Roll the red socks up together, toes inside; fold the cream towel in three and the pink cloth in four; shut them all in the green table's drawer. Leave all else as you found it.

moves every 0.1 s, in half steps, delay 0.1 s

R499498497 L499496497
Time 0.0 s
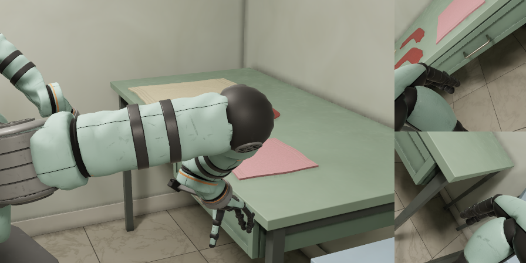C519 R515648503500600500575500566080t513490603i518589604m503590605e511559429 L429636583500600500425500434081t513510603i518411604m503410605e356542570

E510509
E533531
R498496499 L498498499 E556554
E565562
E552549
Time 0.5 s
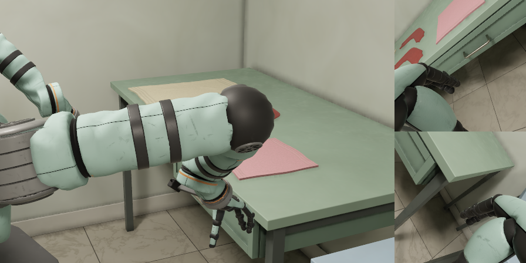C519 R515648503500600500575500566080t513490603i518589604m503590605e511559429 L429636583500600500425500434081t513510603i518411604m503410605e356542570

hold
hold
hold
hold
hold
hold
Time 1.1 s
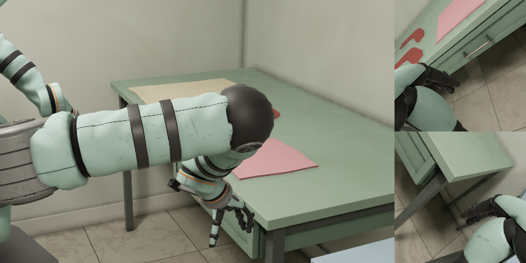C519 R515648503500600500575500566080t513490603i518589604m503590605e511559429 L429636583500600500425500434081t513510603i518411604m503410605e356542570

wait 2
R496498496500504506500
R488500492504512514500
R482500490505518521500e500498497
R477500487506524529500e500492494
R471498488506532538500e500490492
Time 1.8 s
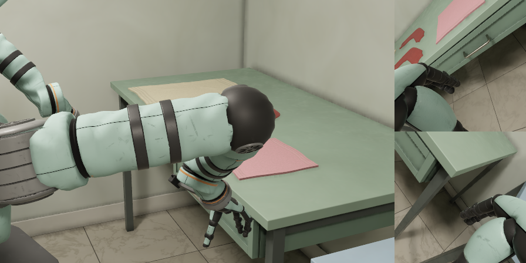C519 R511648501484599504582511556080t513490603i518589604m503590605e511558427 L429636583500600500425500434081t513510603i518411604m503410605e356542570

R465494488508540545500e501494487
R460488488510548552500e501496484
R454484491512554559500e500492482
R456474498512562564500e499486480
R456466504513570570500e499490480
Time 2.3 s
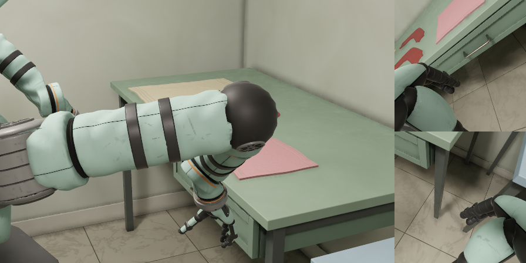C519 R498645500446578532584552517080t513490603i518589604m503590605e511555422 L429636583500600500425500434081t513510603i518411604m503410605e356542570

R462456509513578576500e499490477
R470448513512586580500e499492475
R481440518512592583500e498490469
R494436522511596587500e498492469
R510434519508600590500e497494468 Le506498500
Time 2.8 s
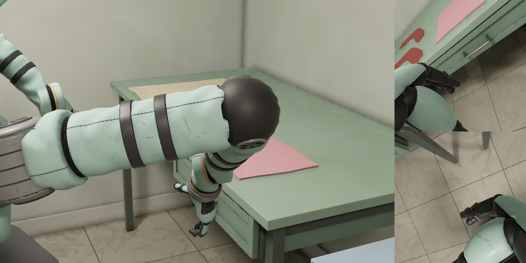C519 R493629507456528585518596478080t513490603i518589604m503590605e510551414 L429636583500600500425500434081t513510603i518411604m503410605e356542570

R526436515507602592500e495496466
R540442509507602595500e494494468
R551448500507604595500e494496465
R557458490504604595500
R557468478504602595500
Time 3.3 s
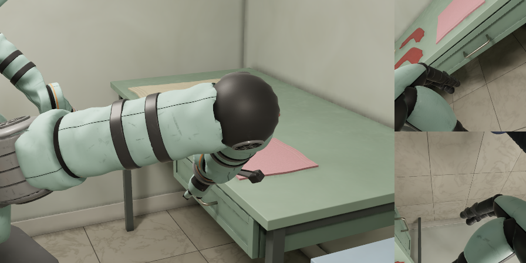C519 R507614509536518592428567515080t513490603i518589604m503590605e508549405 L429636583500600500425500434081t513510603i518411604m503410605e356542570

R556478467505600593500
R550492459504598592500
R541502451502594588500e491496471
R531506447501588584500e491500471
R519510445502584579500
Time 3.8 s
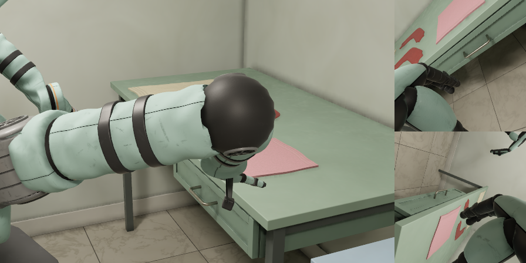C519 R521615495564566540445503584080t513490603i518589604m503590605e506547396 L429636583500600500425500434081t513510603i518411604m503410605e356542570

R510514447500578572500
R500516449500572567500
R492512452498564560500
R488510457497558554500
R484510464496550547500
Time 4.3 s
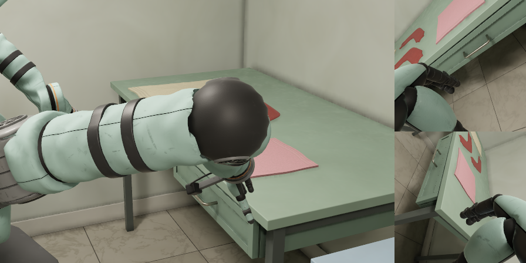C519 R520620481527596507514489598080t513490603i518589604m503590605e503546389 L429636583500600500425500434081t513510603i518411604m503410605e356542570

R483508471495542539500
R483504477496532531500
R485502481498524523500
R489500488498516514500
R495498493499508507500
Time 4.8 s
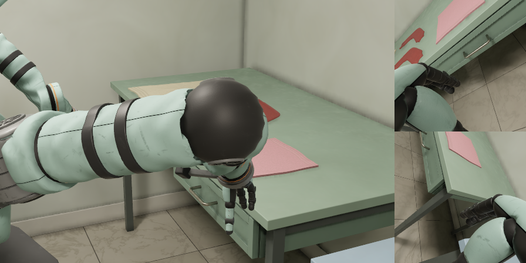C519 R516622475501600500543499590080t513490603i518589604m503590605e501546387 L429636583500600500425500434081t513510603i518411604m503410605e356542570

R497496497500502503500
hold
hold
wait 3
R497496497
hold
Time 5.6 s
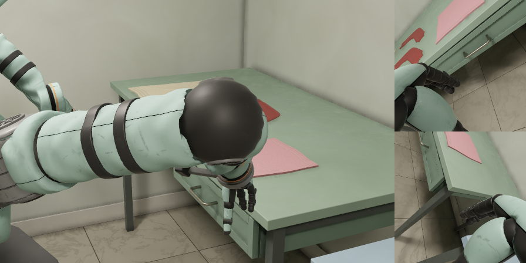C519 R516622474500600500544500590080t513490603i518589604m503590605e501546386 L429636583500600500425500434081t513510603i518411604m503410605e356542570

R497496500
hold
hold
L497472495500508500500t500496501i500504501m500504500
L495448488500518500500t500490501i500510501m500510500
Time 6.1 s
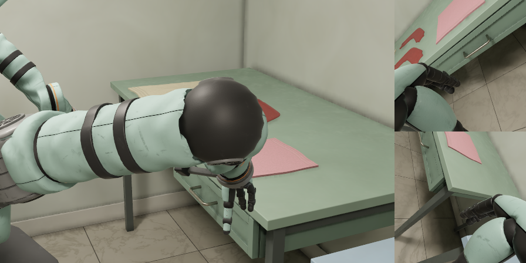C519 R515622475500600500544500590080t513490603i518589604m503590605e501546387 L429634583500600500423500436081t513510604i518412605m503411605e355541570

L492442482500526500500t500489501i500512501m500512500
L490448481500532500500t500488500i500511500m500512500
L490462478500534500500t500495500i500502500m500501500
L492478476500532500500t500483500i500510500m500505500
L492486482500526500500t500498500i500500499m500501500e488492495
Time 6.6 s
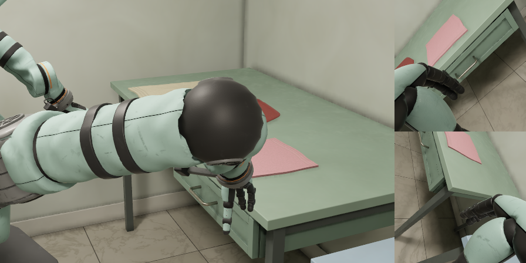C519 R515622474500600500544500590080t513490603i518589604m503590605e501546387 L427623577500600500408500460057t513494605i518426606m503423605e347533566

Re501506499 L495490488500518500500t500487499i500508500m500506500e490498499
R499496499 L497494492500510500500t500505500i500498500m500502500e499500499
Lt500505500e503500500
hold
hold
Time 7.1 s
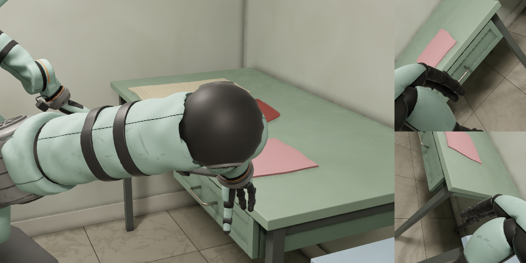C519 R515622474500600500544500590080t513490603i518589604m503590605e501546386 L427622576500600501405500469053t513493605i518428606m504428605e345533565

hold
hold
L497496497
L497494497
hold
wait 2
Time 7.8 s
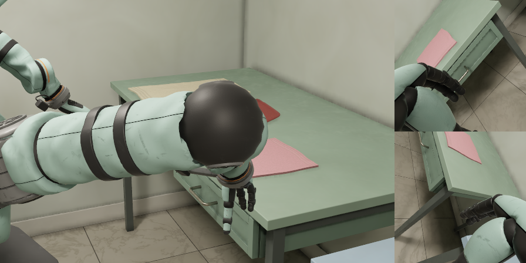C519 R515622474500600500544500590080t513490603i518589604m503590605e501546386 L426621576500600500405500468054t513494605i518428606m504427605e345533565

hold
R496498502
R493500507499498499500e508510509
R489502512497494497500e512520511
R485502516497494497500e513522512
R484502521497494497500e516532515
R481504521497492500500e516542515
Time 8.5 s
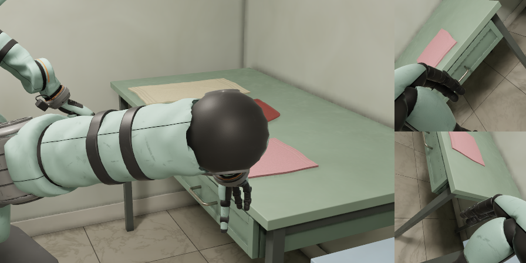C519 R513623478502600498540501592080t513490603i518589604m503590605e504552389 L426621576500600501405500468054t513494605i518428606m504427605e345533565

R481502521499494499500e517552507
R481500518500496500500e516556506
R487496512e508560497
R490496505503500500500e504566493
R497492497504504501500e498560485
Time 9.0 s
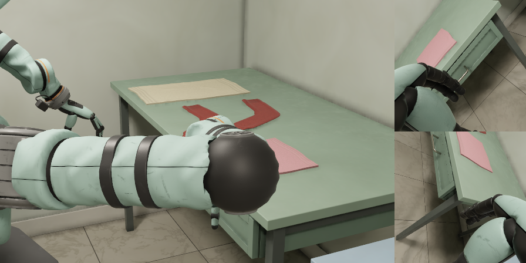C519 R509623483501600496537503593080t513490603i518589604m503590605e507567389 L426621576500600500405500468054t513494605i518428606m504427605e345533565

R504492490504506501500e495554482
R508492485504506501500e492552482
R510492482503508500500e490544481
R510492482503508500500e489536485
R508494485e491528489
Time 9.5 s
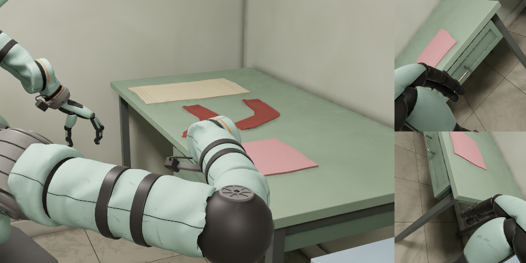C519 R511622479500600500542500591080t513490603i518589604m503590605e504579384 L426621576500600500405500468054t513494605i518428606m504427605e345533565

R502496491500502500500
R500498497
hold
hold
hold
hold
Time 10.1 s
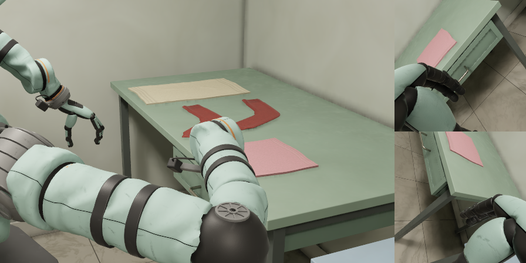C519 R512622478500600500543500590080t513490603i518589604m503590605e504581383 L426621576500600500405500468054t513494605i518428606m504427605e345533565

L495494503
L487488515503496500500
L478480528507492498500
L468474539510488498500e467496492
L460470548511484499500e462494488
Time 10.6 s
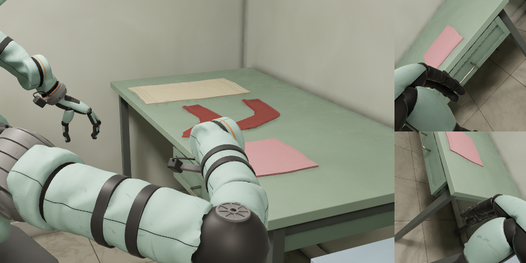C519 R512622478500600500543500590080t513490603i518589604m503590605e504581383 L422618582501600505407503463054t513494605i518428606m504427605e340532564

L453466552510482498500e453500487
L449468551508480497500e444508488
L446472546508478497500e443516489
L449480540504480496500e444526493
L456490528500482494500
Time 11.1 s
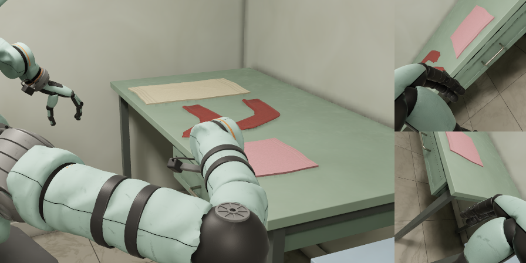C519 R512622478500600500543500590080t513490603i518589604m503590605e504581383 L409611595504599511415509447054t513494605i518427606m504427605e323537561

L468502515497486495500e456548504
L486514501494492495500e467560510
L503520487491498498500e480568520
L524524473490504499500e496570529
L537526461490508499500e513568533
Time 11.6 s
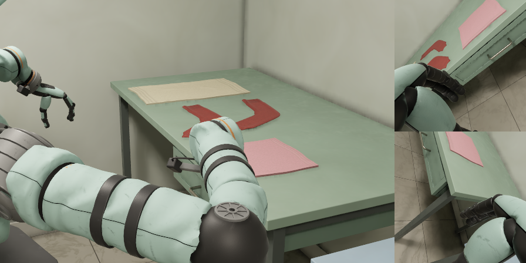C519 R512622478500600500543500590080t513490603i518589604m503590605e504581383 L408616595507600504419508442054t513494605i518427606m504427605e316553565

L551522452492514500500e529562537
L555518447493518502500e536550535
L555512444496522502500e544534531
L551508446499522504500e547528528
L544504451500520506500e547520526
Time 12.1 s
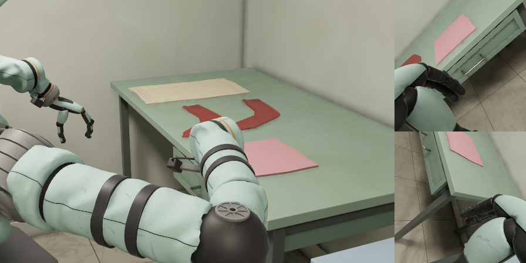C519 R512622478500600500543500590080t513490603i518589604m503590605e504581383 L421621582505600498411504455054t513494605i518427606m504427605e324563573

L537502455503518505500e545510521
L529498464503516505500e539502516
L520498475502512504500e528502511
L509496484501506501500e516500506
L501498493500502500500
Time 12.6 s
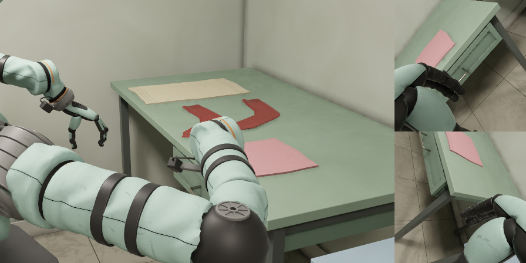C519 R512622478500600500543500590080t513490603i518589604m503590605e504581383 L430622572500600500405500468054t513494605i518427606m504427605e335565578

hold
hold
hold
hold
B501501500
B503504499
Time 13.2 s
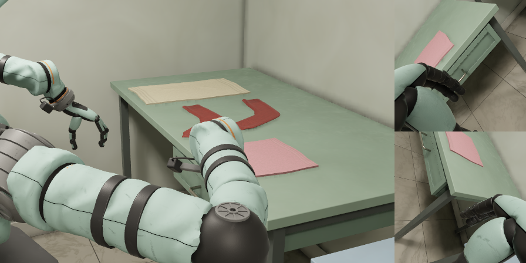C519 R512622478500600500543500590080t513490603i518589604m503590605e504581383 L430622572500600500405500468054t513494605i518427606m504427605e335565578

B505509497
B507513496
B509516495
B511519494
L498498499 B513523493
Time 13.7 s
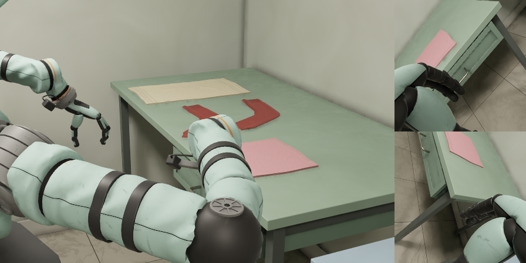C519 R511622484500600500545500589080t513490603i518589604m503590605e501581390 L430622579500600500405500470054t513494605i518427606m504427605e336565587

B516527492
B518530490
B520533489
B521536489
B523539488
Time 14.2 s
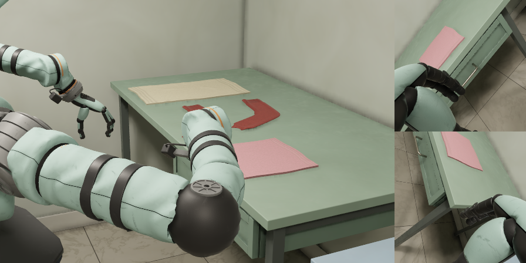C519 R509622497500600500548500588080t513490603i518589604m503590605e495581405 L432622595500600500404500473054t513494605i518427606m504427605e338566609

B525543486
B527546486
B528548485
B530550484
B531552484
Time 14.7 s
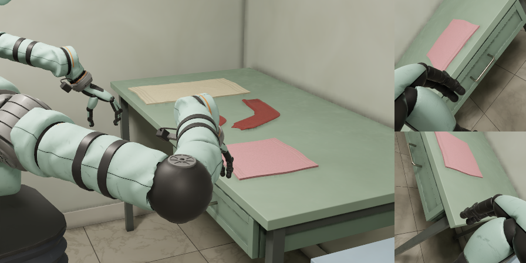C519 R506622519500600500553500585080t513490603i518589604m503590605e487581428 L434622621500600500402500478054t513494605i518427606m504427605e341566640

B532554483
B534556482
B535559482
B535560481
B537561480
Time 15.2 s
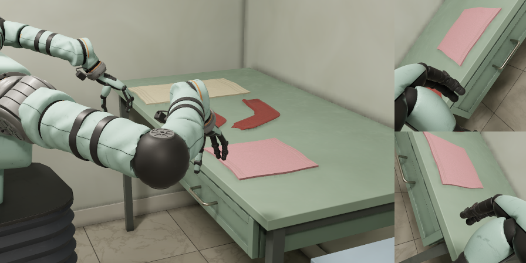C519 R505622546500600500558500581080t513490603i518589604m503590605e479581457 L440622653500600500401500485054t513494605i518427606m504427605e349566679

B537561481
B538563481
B538564480
B538563480
B538563480
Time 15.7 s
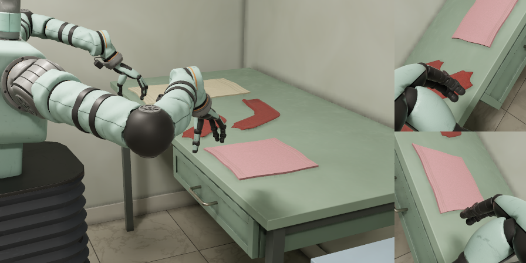C519 R505622577500600500564500577080t513490603i518589604m503590605e473581490 L449622688500600500400500493054t513494605i518427606m504427605e360566721

B538564480
B538564480
B538563480
B538562480
B537561480
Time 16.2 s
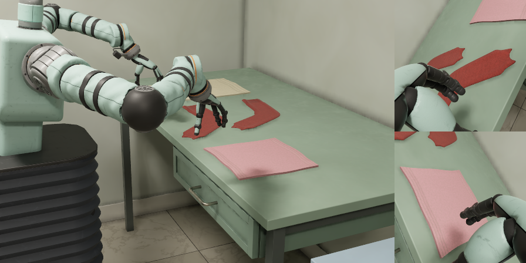C519 R508622608500600500570500571080t513490603i518589604m503590605e470581523 L460622723500600500400500500054t513494605i518427606m504427605e374566763

B536560481
B535559482
B534558482
B533555482
B532554483
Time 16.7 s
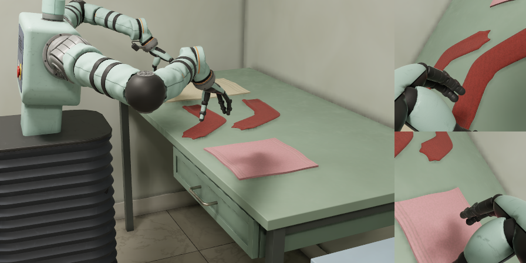C519 R513622636500600500575500566080t513490603i518589604m503590605e468581554 L473622755500600500400500508054t513494605i518427606m504427605e390565800

B531552484
B529549485
B528546485
B526544486
B524541487
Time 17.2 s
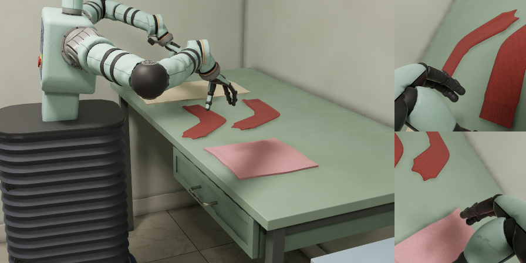C519 R518622660500600500579500561080t513490603i518589604m503590605e469581580 L486622780500600500401500514054t513494605i518427606m504427605e405565830

B523538488
B521535489
B519532490
B516528491
B514525492
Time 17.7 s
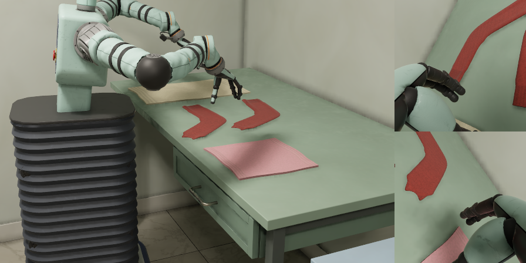C519 R524622676500600500581500558080t513490603i518589604m503590605e470581597 L497622798500600500402500518054t513494605i518427606m504427605e417565850

B513522493
B511518494
B508514496
B506511497
B504507498
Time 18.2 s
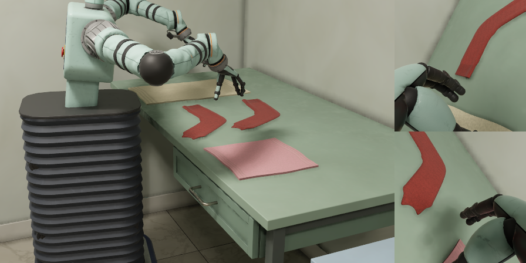C519 R526622685500600500583500556080t513490603i518589604m503590605e471581606 L502622807500600500402500520054t513494605i518427606m504427605e423565860

hold
hold
hold
hold
hold
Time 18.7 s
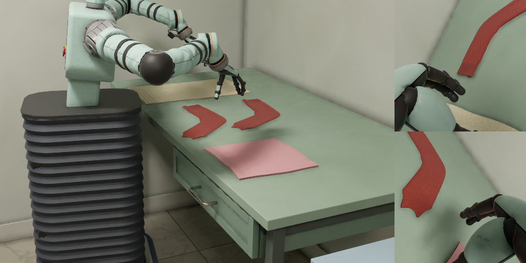C519 R526622685500600500583500556080t513490603i518589604m503590605e471581607 L502622808500600500402500520054t513494605i518427606m504427605e424565860

hold
hold
hold
hold
R503508513500496500500t500504501i500496501m500495500 L520508494500498498500t500499500m500501500
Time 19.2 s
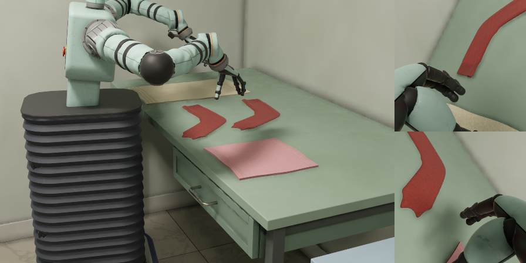C519 R526622685500600500583500556080t513490603i518589604m503590605e471581607 L503622808500600500402500520054t513494605i518427606m504427605e424565860

R511522529500492498500t500510501i500490501m500490500 L547522487499494496500t500494500i500503500m500502500
R518534540502488498500t500511501i500494501m500489500 L571534482499490494500t500498500i500501500m500501500
R523540548502486498500t500506500i500495500m500495500 L582540478499490494500t500501500
R523542549500484498500t499500500i500500499m500499500 L586542477500490492500
R520542551503484496500t500508501i500493501m500497500 L586542477502488492500
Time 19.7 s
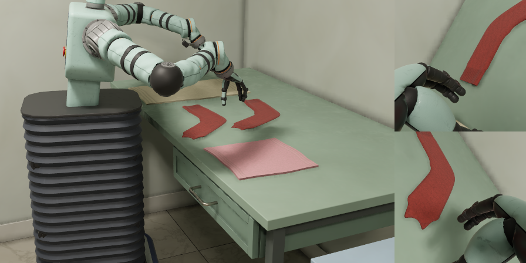C519 R531630695500600501577499564067t513500605i518580606m503579605e477590613 L519630804503600499401503514051t513492605i518429606m504429605e437576857

R518540551503484496500t500502500i500499500m500498500 L587540475502488492500
R520540551503484496500t500505500i500496500 L587540475500488490500
R522542551503484496500t501512500i500492500m500496500 L586542477500488490500
R521540549503486496500t500498500i500500499m500499500 L582542478500490490500
R516532540500488498500i500503500 L567534481500492492500
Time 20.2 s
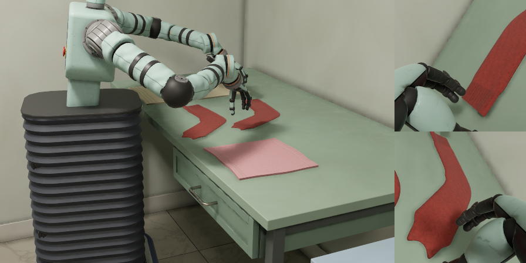C519 R538644711502600503565496576052t513509605i518572606m504575605e485604628 L546644796510600500401510502052t513493605i518429606m504429605e458592840

R511522529500492498500m500502500 L548522485501494494500
R503508515 L524508493501496494500
R499500504500498498500
hold
hold
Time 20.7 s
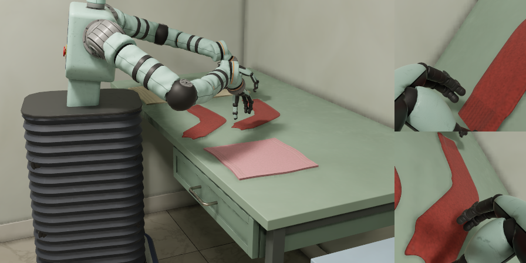C519 R540647715503600503561496579063t513502605i518577606m504577605e487606632 L553647794513599500401513499052t513493605i518429606m504429605e462596835

hold
hold
L500496500
hold
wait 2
R498516500t500503500i500495500m500494500 L498516500t500495500i500505500m500506500
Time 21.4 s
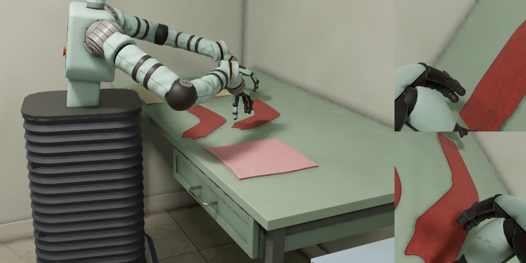C519 R540647715503600503562496579063t513502605i518577606m504577605e487606632 L553647794513599500401513499052t513493605i518429606m504429605e462596834

R498536500t500509500i500490500m500489500 L498534500t500490500i500511500m500511500
R498542500t500510500i500490500m500493500 L500540500t500496500i500502500m500501500e505516487
R498538500i500496500m500495500 L500536502t501484497i500510498m500505498
R498526500t500502500i500497500m500497500 L498526500t500498500i500504500m500504500
R498514500t500498500i500499500m500499500 L496514499t500499500i500502500m500502500
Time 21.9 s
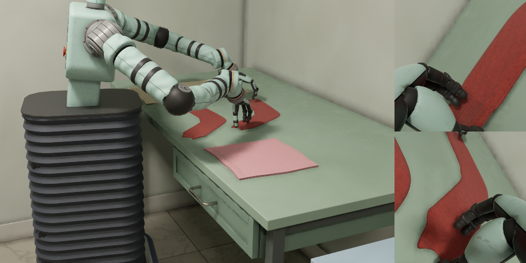C519 R540657714503600503562496579044t513511605i518568606m504568605e485611633 L554657795513599500401513499032t513481604i518439605m504436605e462600832

R496506501t500505499i500494499m500498499 L496504499t500489498i500508499m500504500
Rt501513498i500490498m500495499 Lt502477493i499516496m500508498
R498502500t502517497i500488498m500494499 Lt500503500i500499500m500501500
Rt501499500i500504500m500501500
Rt500491501i500508501m500503501
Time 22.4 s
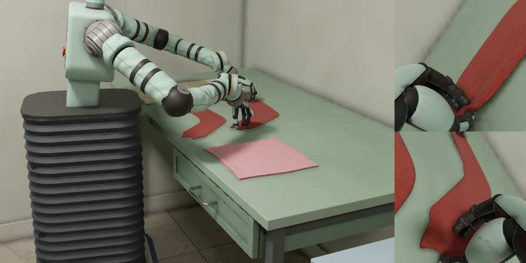C519 R540658715503600503562496579024t513523603i518557604m504562604e484612634 L554658794513599500401513499015t514471602i517446604m504442604e462600832

Rt500487501i500510501m500505501 Lt499509502
Rt500489501i500507501 Lt499507502
Rt500491501i500503501 Lt499507502
Rt500493501i500500501 Lt499507501
Ri500498500 Lt499507501
